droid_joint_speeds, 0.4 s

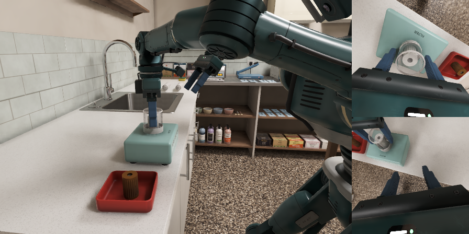R joints 132 50 -112 127 -92 58 51, 442 -118 177, 53 29 -79, 48 -88 0, 56. L joints 112 10 -110 67 -64 85 68, 536 40 110, -1 0 -100, -28 96 0, 68. Torso joints 364. Camera 356 644 302, 17 -94 -29, -98 -18 -1

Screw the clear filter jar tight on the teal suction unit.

[0.00, 0.00, 0.00, 0.00, 0.00, 0.00, 0.00, 0.49, 0.00, 0.00, 0.00, 0.00, 0.00, 0.00, 0.00, 0.77, 0.000]
